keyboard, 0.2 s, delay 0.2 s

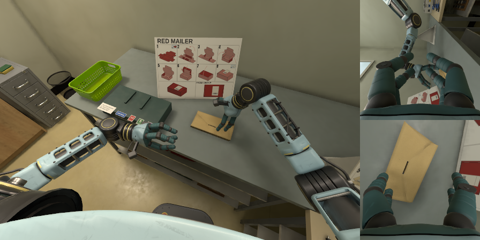R 185 519 401, -22 93 29, -2 -30 95, 112, tips 19 -69 129, 19 69 130, -19 69 129, -19 -69 130. L -26 436 231, 98 0 -18, 0 100 0, 24, tips 18 20 131, 19 -20 131, -19 -20 131, -19 21 131. Base. Head 10 54. Camera 1395, 0 81 58, 100 0 0

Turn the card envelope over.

R> d3 f4 s6 k5 e6 l2
